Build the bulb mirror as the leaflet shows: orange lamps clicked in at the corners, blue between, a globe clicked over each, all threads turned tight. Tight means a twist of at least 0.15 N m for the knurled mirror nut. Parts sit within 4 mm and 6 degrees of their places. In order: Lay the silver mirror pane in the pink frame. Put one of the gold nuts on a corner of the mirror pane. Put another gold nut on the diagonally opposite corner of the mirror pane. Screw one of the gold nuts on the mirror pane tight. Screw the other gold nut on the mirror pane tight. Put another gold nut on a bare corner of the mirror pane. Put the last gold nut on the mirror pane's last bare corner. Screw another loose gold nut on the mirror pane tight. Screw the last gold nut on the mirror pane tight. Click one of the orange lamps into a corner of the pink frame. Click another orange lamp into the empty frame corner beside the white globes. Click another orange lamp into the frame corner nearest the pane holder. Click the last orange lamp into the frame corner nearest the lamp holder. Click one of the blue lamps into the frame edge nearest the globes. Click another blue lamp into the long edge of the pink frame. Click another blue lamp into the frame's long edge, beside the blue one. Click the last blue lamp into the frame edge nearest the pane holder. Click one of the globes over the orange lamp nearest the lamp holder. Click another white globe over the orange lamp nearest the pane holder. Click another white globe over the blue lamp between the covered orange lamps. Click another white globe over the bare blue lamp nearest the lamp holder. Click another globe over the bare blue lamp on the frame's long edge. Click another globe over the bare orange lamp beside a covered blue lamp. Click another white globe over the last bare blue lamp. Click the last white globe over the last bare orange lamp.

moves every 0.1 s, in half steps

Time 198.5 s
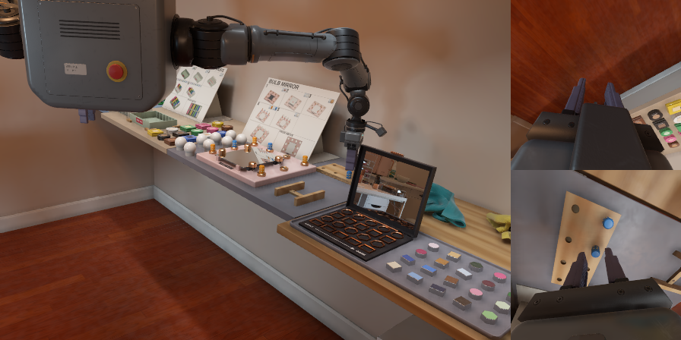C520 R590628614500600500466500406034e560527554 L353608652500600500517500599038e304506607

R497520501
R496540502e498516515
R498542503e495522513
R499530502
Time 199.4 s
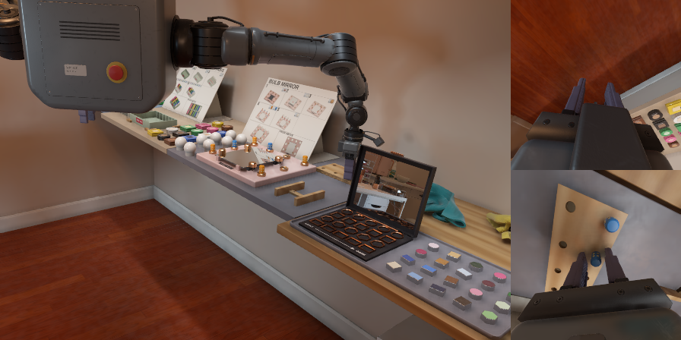C520 R589637614500600500466500406034e560530557 L353608652500600500517500599038e304506607

hold
hold
hold
hold
R500496500
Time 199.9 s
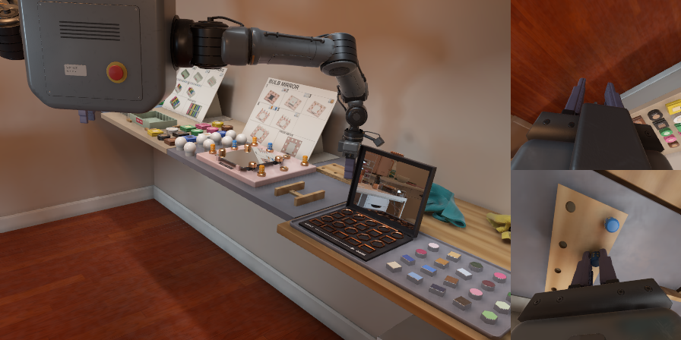C520 R589637614500600500466500406017e560530557 L353608652500600500517500599038e304506607

R500478500
R496456502
R483442513500502500500
R463442527500504500500
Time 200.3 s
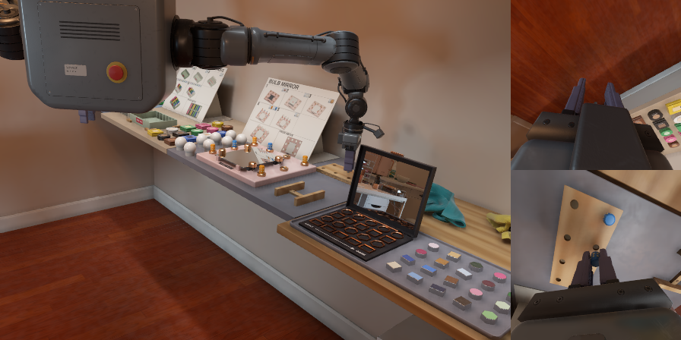C520 R588628615500600501466501406017e560528554 L353608651500600500517500599038e304506607

R442462542
R427486552499504502500
R421498555499504502500
R419498557500504500500
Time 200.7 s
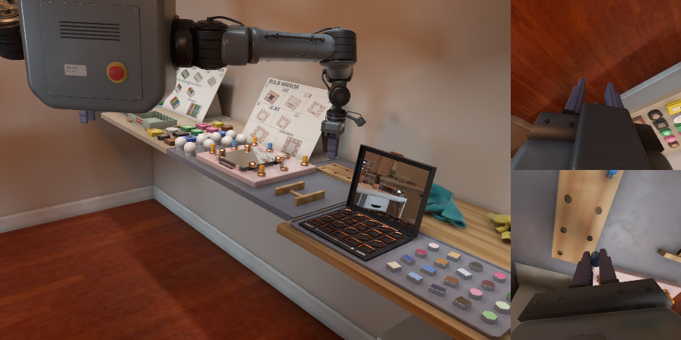C520 R573623626500600500463500407017e559527559 L353608652500600500517500599038e304506607

R419498557500504500500
R419498557500504500500
R421498558500504500500e475490557
R422496556500504500500
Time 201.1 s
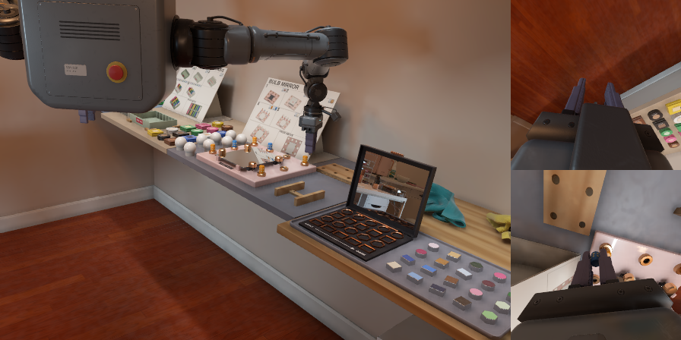C520 R555622639500600500460500408017e555526571 L353608652500600500517500599038e304506607

R422498556500504500500
R425506551499504502500
R444514539
R464518525502502501500
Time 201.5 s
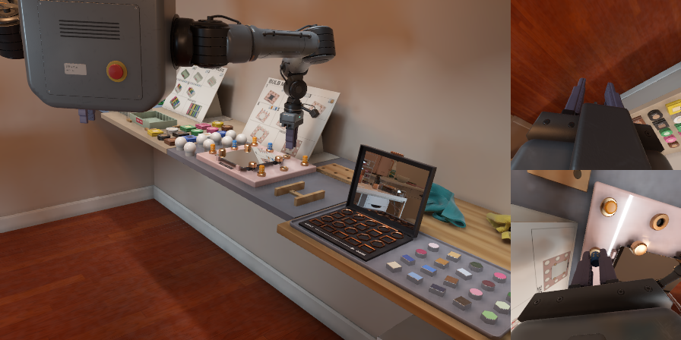C520 R539624651500600500457500409017e548527583 L353608652500600500517500599038e304506607

R484512511
R496504502
hold
hold
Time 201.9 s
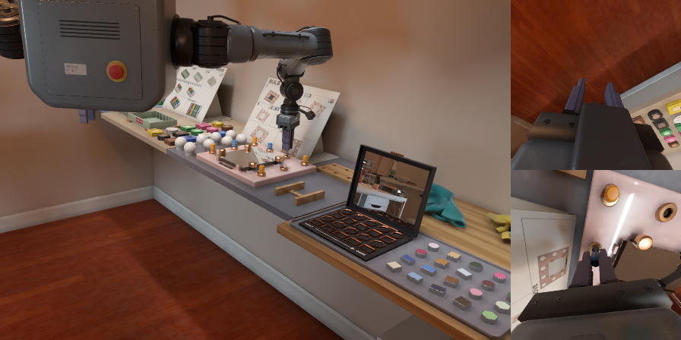C520 R537625652500600500457500410017e547527585 L353608652500600500517500599038e304506607

R499512502
R501526503
R502528501
R501526498
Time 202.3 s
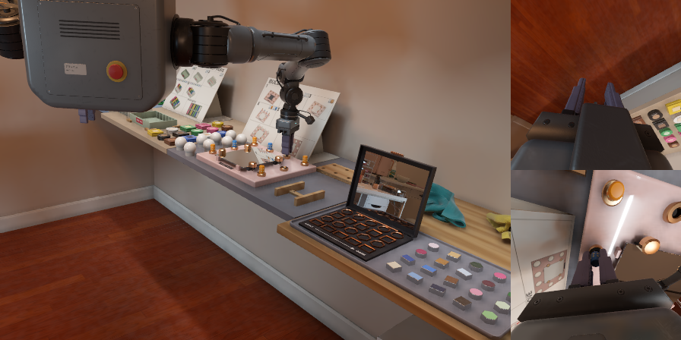C520 R537630652500600500457500410017e546529586 L353608652500600500517500599038e304506607

R500524500
R500522500
R500524500
R500522500501500498500
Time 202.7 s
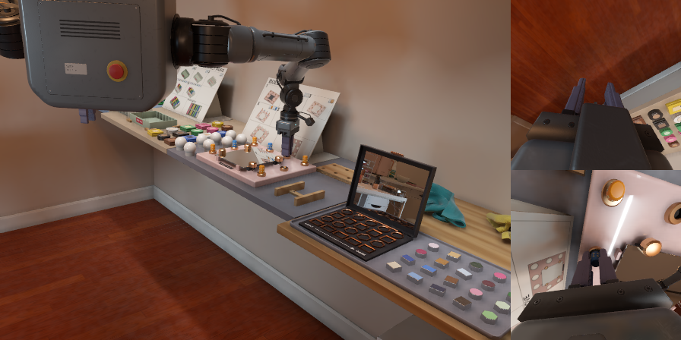C520 R537631652499600500457500410017e546530586 L353608652500600500517500599038e304506607

R500510500
R502498501
R502494501
hold
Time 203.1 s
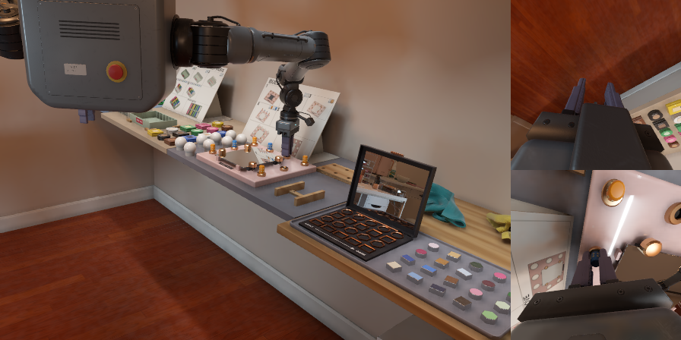C520 R537631652500600500457500410017e546530586 L353608651500600500517500599038e304506607

R501494503
hold
R501494503500500500513
hold
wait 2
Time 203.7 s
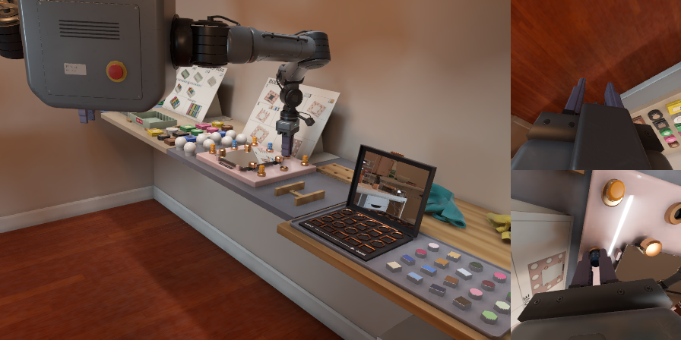C520 R537631652500600500457500410017e546530586 L353608651500600500517500599038e304506607

hold
hold
R500498496
R503480495
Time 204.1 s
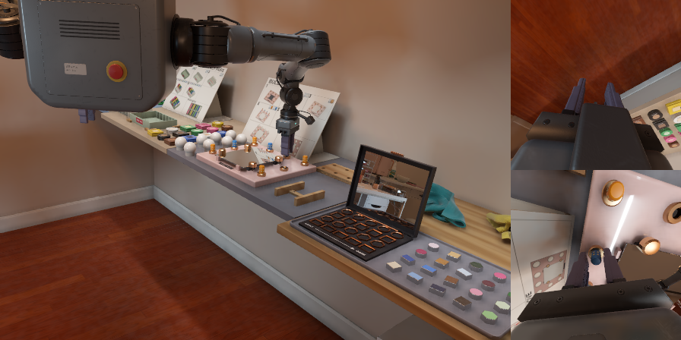C520 R537629652500600500457500410030e546530586 L353608652500600500517500599038e304506607

R512462491500500500504
R533462476500490500500
R554472456498480499500e529478455
R569488443498476499500
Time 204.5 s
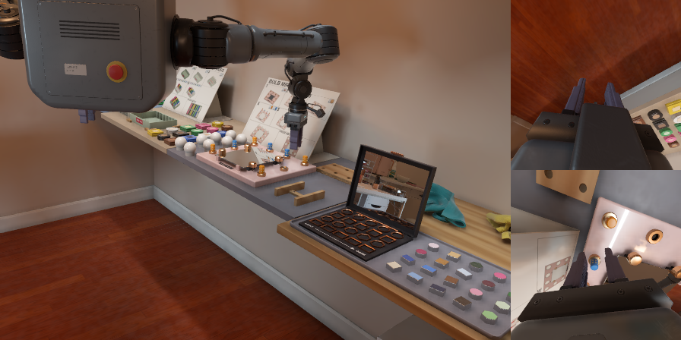C520 R546622645500600500466500406034e551526579 L353608652500600500517500599038e304506607

R574498442500476500500
R575504440500476500500
R575504440500474500500
R576504438500474500500
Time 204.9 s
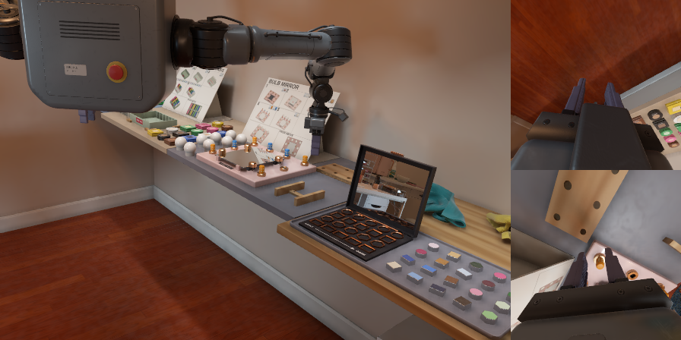C520 R563622632500600500485500401034e557526565 L353608652500600500517500599038e304506607

R578504440500476500500
R577504441498476499500
R575504440498474499500
R575504440500474500500
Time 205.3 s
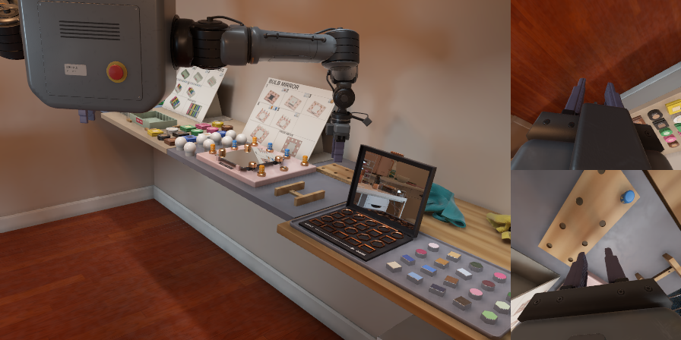C520 R578623620500600500502500400034e560527554 L353608652500600500517500599038e304506607

R575504440500474500500
R577508441500474500500
R572510445500476500500
R553516457500482500500
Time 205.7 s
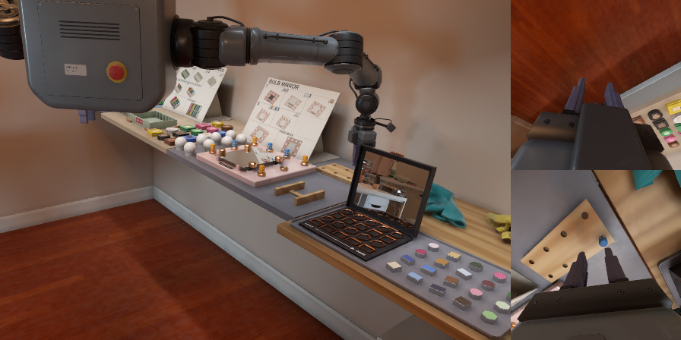C520 R596625605500600500523500403034e562528547 L353608651500600500517500599038e304506607

R534522474501486498500
R517516487
hold
hold
hold
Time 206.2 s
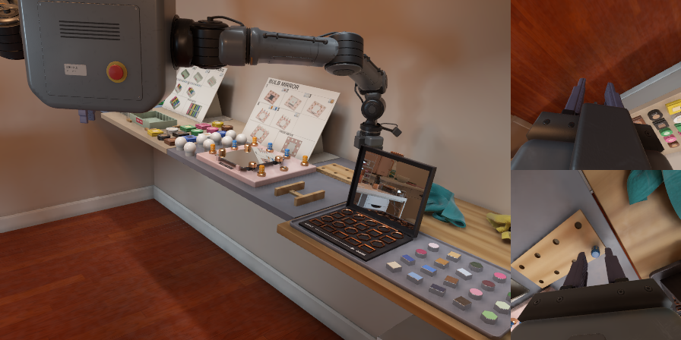C520 R600628602500600500528500404034e562529546 L353608652500600500517500599038e304506607

R497522501
R495542501
R495540501
R497528501
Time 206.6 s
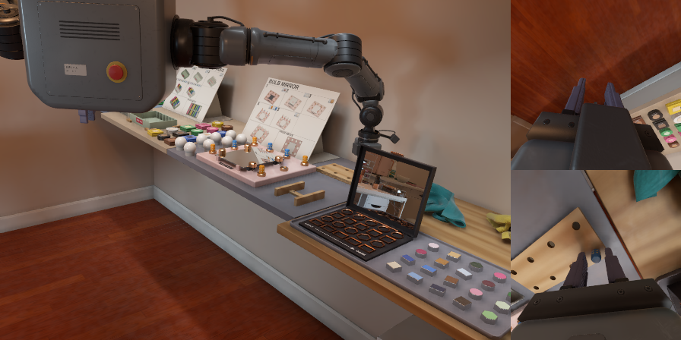C520 R599635603500600500528500404034e561530549 L353608652500600500517500599038e304506607

R500516500500500500500
hold
hold
R502498501500500500466
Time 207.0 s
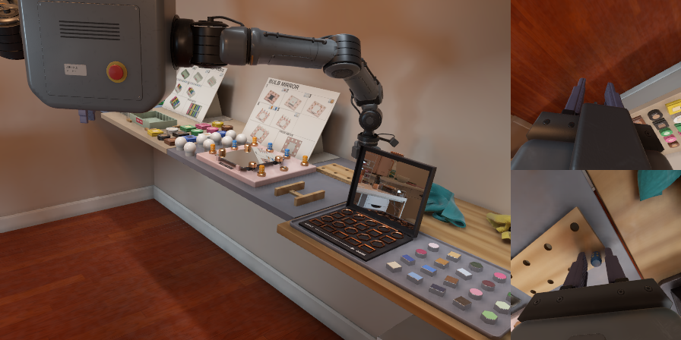C520 R599637603500600500528500404034e561531550 L353608652500600500517500599038e304506607

hold
R500500500
hold
hold
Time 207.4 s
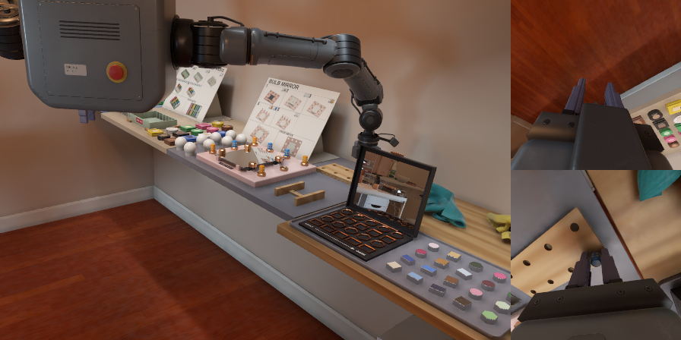C520 R599637603500600500528500404017e561531550 L353608652500600500517500599038e304506607

hold
hold
hold
R500496500
R497478501
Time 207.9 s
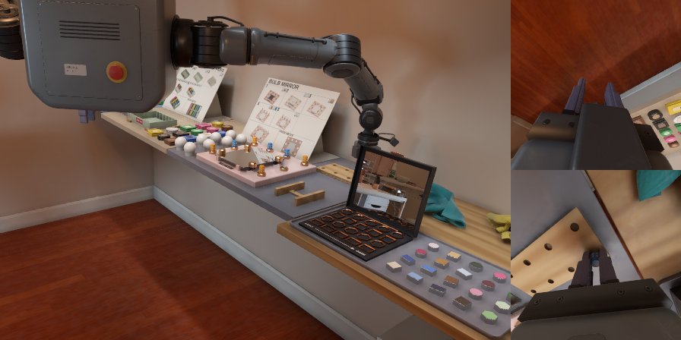C520 R599636603500600500528500404017e561531550 L353608652500600500517500599038e304506607

R492458502
R467450508
R438454514
R417472518
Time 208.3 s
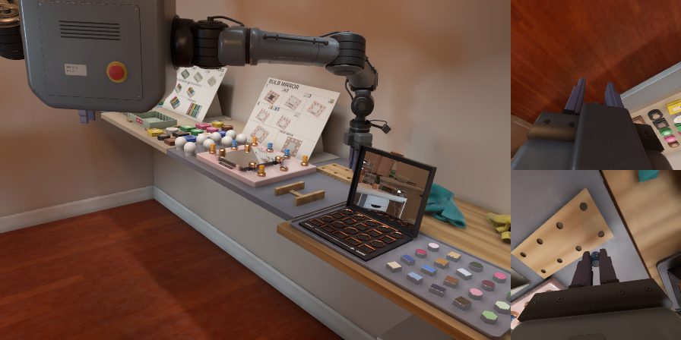C520 R589625605501600500528500404017e562529543 L353608652500600500517500599038e304506607

R409488520
R406494521
R406494521
R404494520
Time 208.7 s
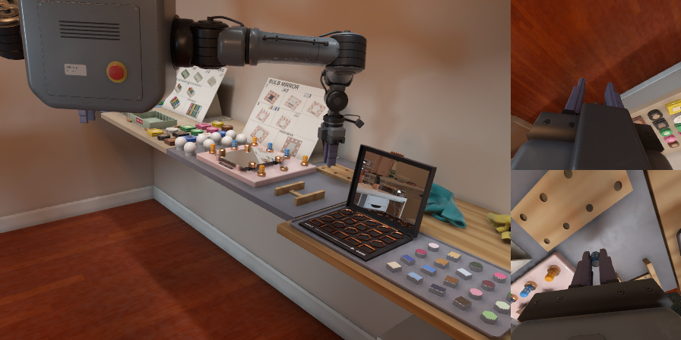C520 R568624610501600500528500404017e562528542 L353608652500600500517500599038e304506607

R404494520
R406496521
R406496521
R406496521e494490541 Le500502500
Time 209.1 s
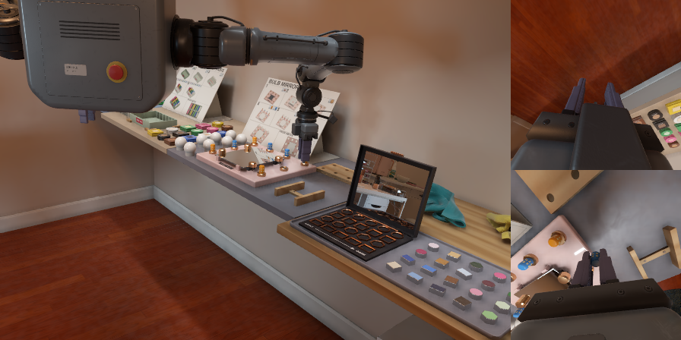C520 R547623615500600500528500404017e561528547 L353608652500600500517500599038e304506607

R412500519
R434508517
R458520508
R479514504
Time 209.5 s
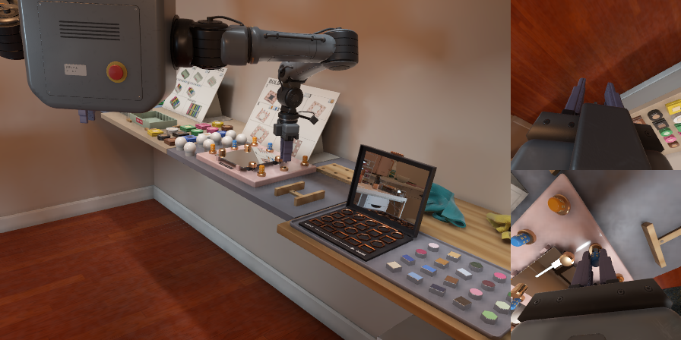C520 R534625618500600500528500404017e560527556 L353608652500600500517500599038e304507607

hold
hold
hold
R501512498
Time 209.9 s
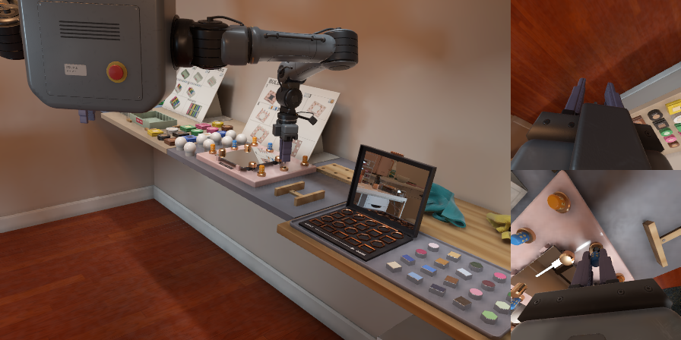C520 R533626618500600500528500404017e560527556 L353608652500600500517500599038e304507607

R501526498
R500528500
R500524500
R500524500
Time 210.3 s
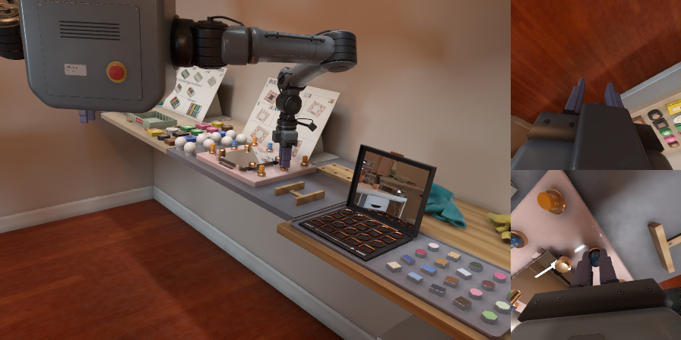C520 R533631618500600500528500404017e559528558 L353608652500600500517500599038e304507607

R501524498
R500524500
R501520498
R500508500
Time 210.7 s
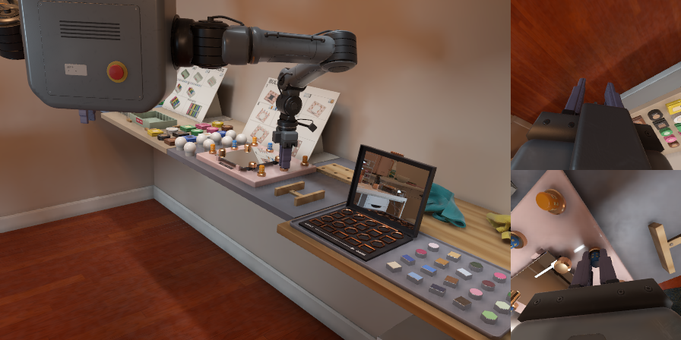C520 R533631618500600500528500404017e559528558 L353609652500600500517500599038e304507607

R500496500
R500492500
hold
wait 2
R500492500500500500513
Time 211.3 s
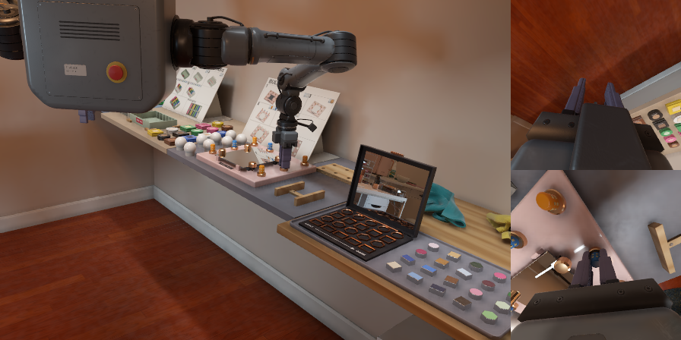C520 R533631617500600500528500404017e559529558 L353608651500600500517500599038e304507607

hold
hold
hold
hold
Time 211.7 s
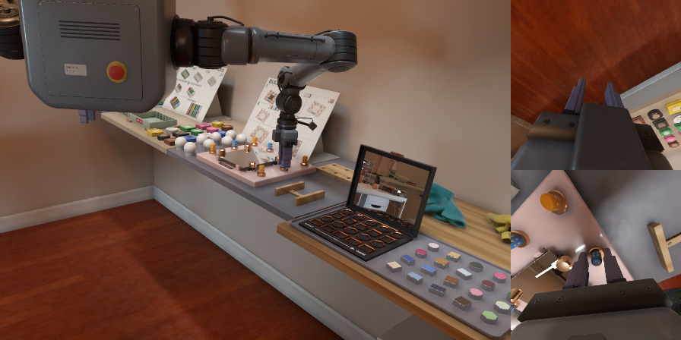C520 R533630618500600500528500404030e560528557 L353608652500600500517500599038e304507607

hold
R500498500 L497500498
R499476502 L481502484500494500500
R495448504 L462504466500488500500
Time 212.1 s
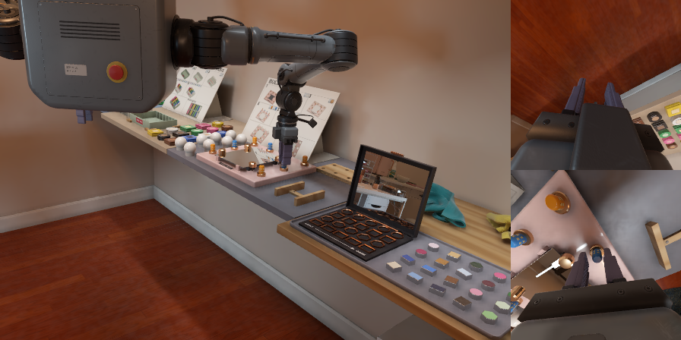C520 R533626618500600500528500404030e560528557 L350609649500600500514500599038e302507606

R482426510 L442506449500484500500
R467410520 L429508439500480500500
R458406528 L423508433500478500500
R454408531e485454540 L422506432500478500500e437520418
